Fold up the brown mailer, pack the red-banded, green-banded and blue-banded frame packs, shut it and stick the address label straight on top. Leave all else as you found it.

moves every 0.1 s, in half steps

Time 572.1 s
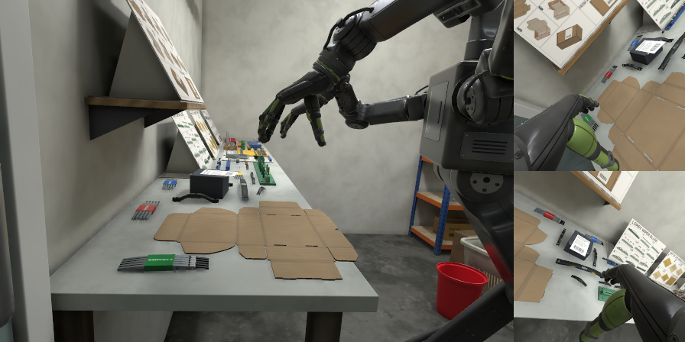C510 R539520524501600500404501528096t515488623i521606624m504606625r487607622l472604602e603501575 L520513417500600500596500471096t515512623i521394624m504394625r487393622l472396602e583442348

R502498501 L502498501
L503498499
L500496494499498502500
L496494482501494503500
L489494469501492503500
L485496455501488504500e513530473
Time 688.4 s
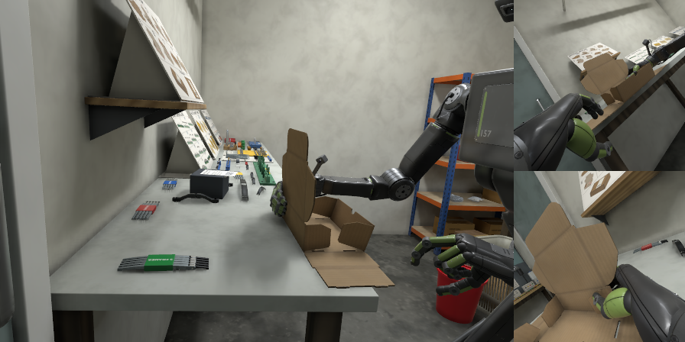C510 R526561452503529404404474489000t520549620i521566625m503561625r488558620l473560609e621555513 L582567383438569537562572470051t515486624i524420626m507420625r490460566l478461560e700551357

L497496495495500509500
L499498497496500505500
L499498497499498504500
L498498499
L498498499500500500500
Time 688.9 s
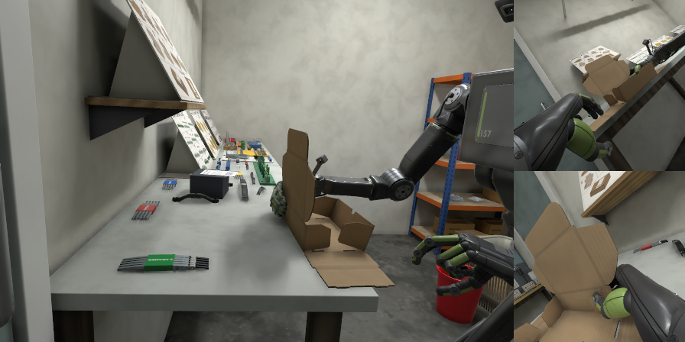C510 R526561452503529404404474489000t520549620i521566625m503561625r488558620l473560609e621556513 L582567382434567535559574469051t515486624i524420626m507420625r490460566l478461560e701551359

hold
hold
L493526502506500508500
L486552504509500518500
L484560505511500523500e467536569
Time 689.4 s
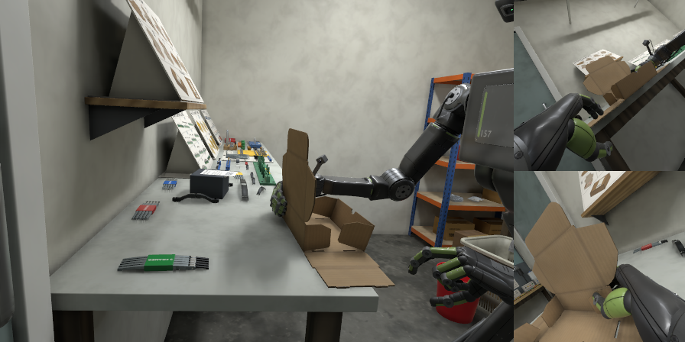C510 R526561452503529404404474489000t520549620i521566625m503561625r488558620l473560609e621556513 L580574383429559538552581472051t515486624i524420626m507420625r490460566l478461560e698555367

L482558504511502523500e462526538
L477548501509500518500e459520516
L470536501506500513500e456520511
L461522502504500508500e456518505
L453510501
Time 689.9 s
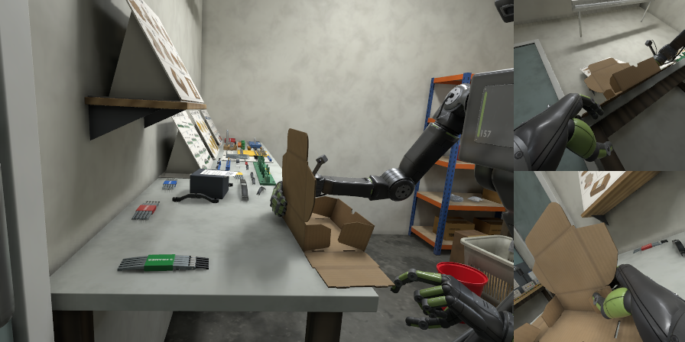C510 R526561452503529404404474489000t520549620i521566625m503561625r488558620l473560609e621556513 L572583383422546542541589478051t515486624i524420626m507420625r490460566l478461560e687562374

L451504501
L453498501
L469476504m499500500
L489454509e505498497
L499444510
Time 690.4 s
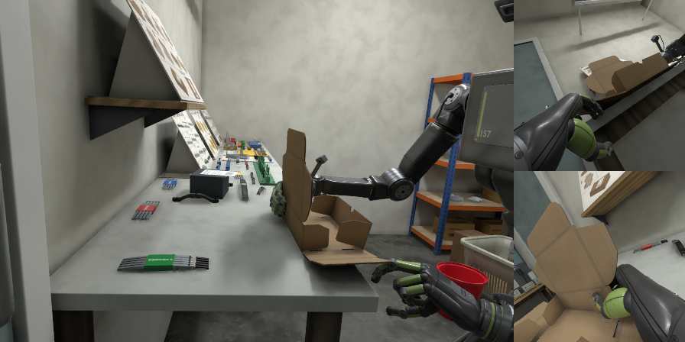C510 R526561452503529404404474489000t520549620i521566625m503561625r488558620l473560609e621556513 L564577385422546542541589478051t515487624i524420626m506420625r490460566l478461560e680563372

L499442510m500499500
L497442514
L498444520
L498448527m500498500
L496452532
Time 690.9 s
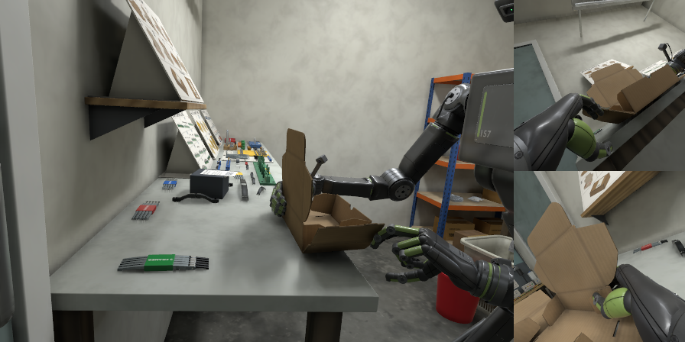C510 R526561452503529404404474490000t520549620i521566625m503561625r488558620l473560609e621556513 L563563390422547542541588478051t515487624i524422625m506419625r490460566l478461560e683562368

L493458534498502499500e497494472
L492464535498506499500i500497500e489492463
L491470527499518497500m500501500
L489478515497528495500i500496500
L487484506496534494500
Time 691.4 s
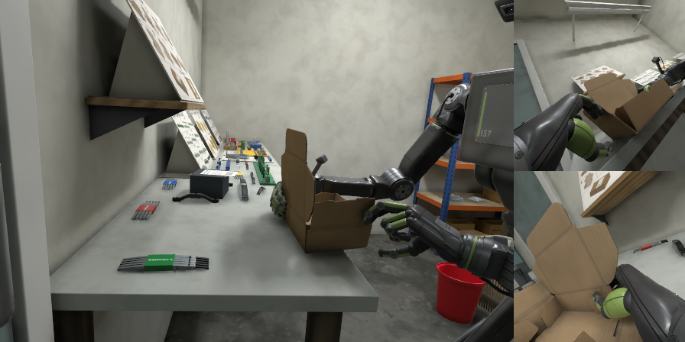C510 R526561452503529404404474489000t520549619i521566625m503561625r488558620l473560609e621555513 L561555397431550552540587470051t515487624i523422625m506420625r490460566l478461560e678559356

L485484506496536494500i501496500
L485484508494536494500
L482484509494536494500i501495500
L479486512494538494500i501494500
L478488516493538496500i501493500
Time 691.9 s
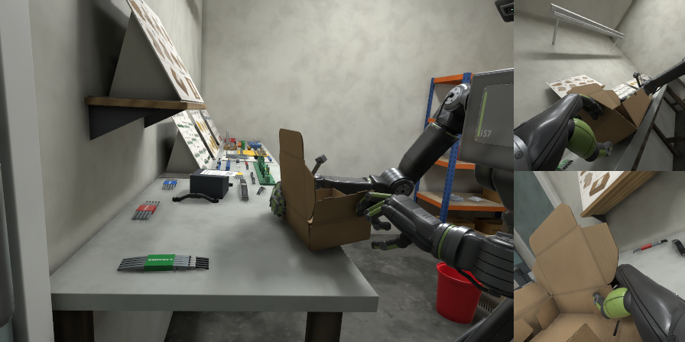C510 R526561452503529404404475489000t520550619i520567625m503561625r488557620l473560609e621555513 L558552399455556569530583453050t515487624i524421625m506422625r490460566l478461560e660554344

L475488517493536496500m501497500
Rt490514493i500476491m501486493l500499500 L474490521493536496500
Rt500521488i500479493m501490496 L473494529493538496500m501494501
L473502537492536497500i500497501m500493502
L476510547487528496500m500491502e425478511
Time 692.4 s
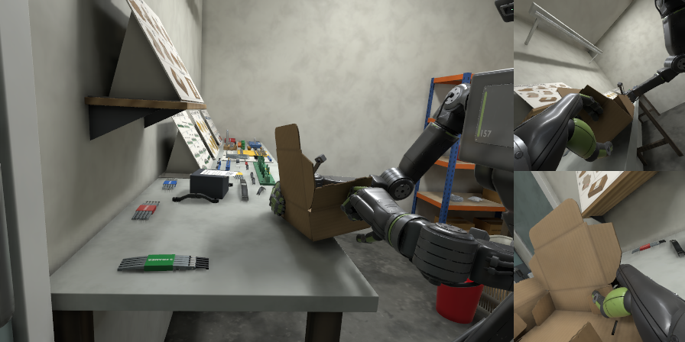C510 R525561454502528404404475490000t523552618i522568625m504562625r488557620l473559609e621555513 L552551404480561577515580441050t515487624i524418625m507425625r490460566l478461560e637549344

L483516551479518493500i500501501m499490502
L490524549471510492500m499489501
L493524548466504493500i500494500
L493520540473500493500i500493500m498488501
Lm498488501
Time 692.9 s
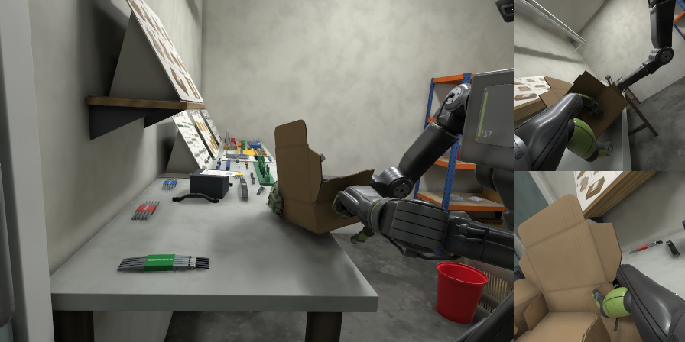C510 R525561456502528404404475491000t524553617i521570625m504563626r488560621l473559609e621555514 L552554409486574566513568427050t515487624i524420625m508423625r490460566l478461560e630544342

L493514527m497487501
hold
Li499495500m496487501
L494510525m496486501
L495510515m496486501
L497508503m495485501
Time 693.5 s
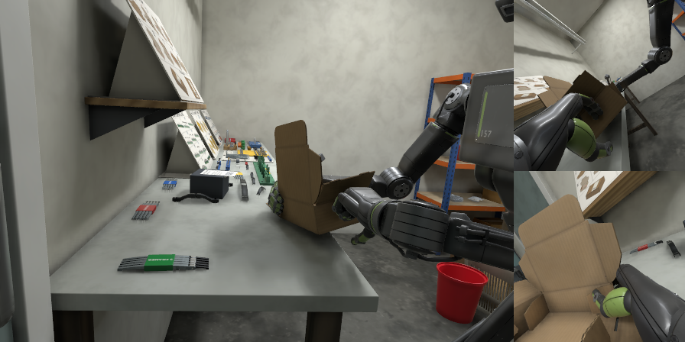C510 R525561456502528404404475490000t523553617i521570625m504563626r488560621l473559609e620555514 L552555408486574566513567427051t515487624i523419625m507421625r490460566l478461560e630545342

L501504492
L501500484m495486500
L502500480i501499500
L503498478i501502500
L506500477i501504500m498492500
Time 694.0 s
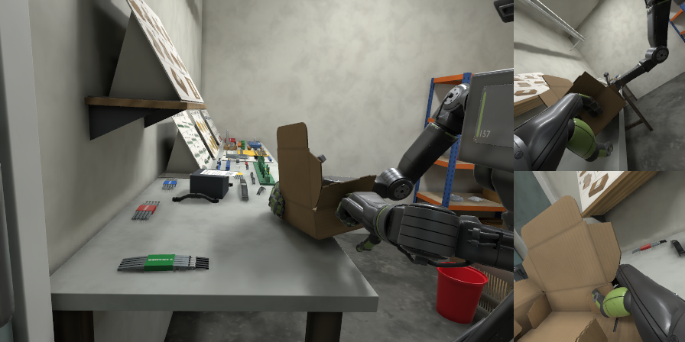C510 R525561453503529404404474489000t524553618i522569625m504563626r488559621l473559609e621555513 L553556402488576564515565425057t515487624i524417625m503412626r490460566l478461560e631543339

L506500475i500503500m499496500
L504502474i500502500m500499500
L505502472m501500500
L505502472m502501500
L505502472m502502500
